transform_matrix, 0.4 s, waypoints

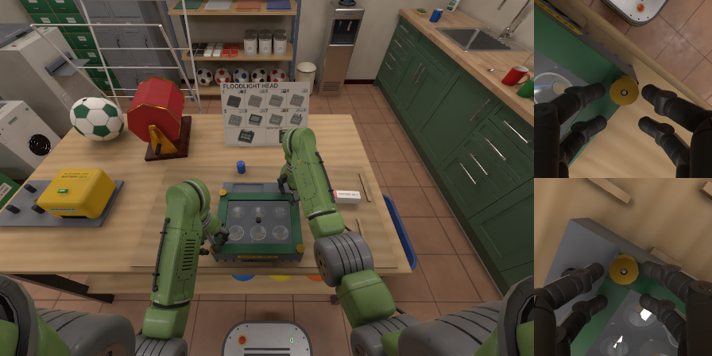R 554 -87 122, 0 0 -100, -86 -52 0, 34, tips 18 -25 147, 18 25 147, -18 25 146, -18 -25 147. L 371 176 122, 0 0 -100, -58 82 0, 34, tips 18 25 146, 18 -25 147, -18 -24 147, -18 25 146. Base. Head 0 52. Camera 109 1 782, 62 0 -79, 0 -100 0
right matrix: 0.518 -0.855 0.000 0.554 -0.855 -0.518 0.000 -0.087 0.000 0.000 -1.000 0.122; gripper: 0.034; thumb: 0.018 -0.025 0.147; index: 0.018 0.025 0.147; middle: -0.018 0.025 0.146; ring: -0.018 -0.025 0.147
left matrix: -0.817 -0.576 -0.003 0.371 -0.576 0.817 -0.003 0.176 0.004 -0.001 -1.000 0.122; gripper: 0.034; thumb: 0.018 0.025 0.146; index: 0.018 -0.025 0.147; middle: -0.018 -0.024 0.147; ring: -0.018 0.025 0.146
base: 0.000 0.000 0.000
head: 0.002 0.901

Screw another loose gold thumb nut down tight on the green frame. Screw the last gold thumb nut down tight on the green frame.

right matrix: 0.999 -0.046 0.000 0.544 -0.046 -0.999 -0.001 -0.102 0.000 0.001 -1.000 0.122; middle: -0.018 0.024 0.146
left matrix: 0.012 -1.000 0.000 0.355 -1.000 -0.012 -0.004 0.184 0.004 0.000 -1.000 0.122; middle: -0.018 -0.025 0.147
